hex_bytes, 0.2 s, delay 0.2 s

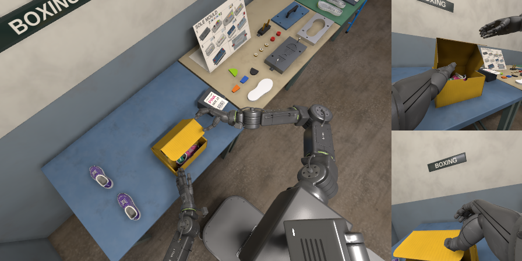R 26 783 367, -78 50 -37, -56 -29 78, 46, tips 12 10 104, 18 69 105, 3 69 105, -10 70 102, -23 71 92. L 3 964 161, 46 61 64, 66 24 -71, 26, tips 47 -87 63, 23 -122 80, 3 -129 85, -15 -120 85, -34 -103 72. Base. Camera 1084, 1 92 39, 100 -1 0

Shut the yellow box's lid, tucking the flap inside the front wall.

8D08648C08256766F46D48008008008008008008008008008008008008008008007DF7D18427466808E7AF5800800800800800800800800800800800800800800800800800800
